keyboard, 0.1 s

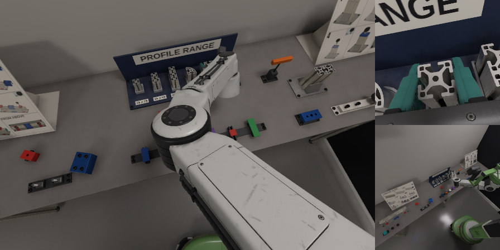R 88 597 509, -20 54 82, 97 -1 25, 42. Base. Camera 654, 0 93 36, 100 0 0

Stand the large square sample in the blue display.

> f3 x16
